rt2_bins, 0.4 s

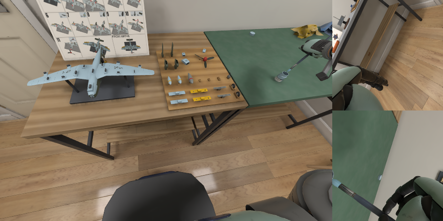R 539 -688 957, 29 -79 -54, 94 34 0, 0, tips 15 29 91, 16 45 92, 5 37 56. L 147 554 814, -22 -1 -98, -15 -99 4, 81, tips 13 10 103, 18 -89 104, 3 -90 105. Base. Camera 210 -15 1223, 48 -13 -87, -18 -98 5

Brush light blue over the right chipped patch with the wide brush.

0 128 128 147 128 128 128 254 128 128 128 128 128 129 128 128 128 128 128 128 128 128 128 0 128 128 128 128 128 128 128 128 128 128 128 128
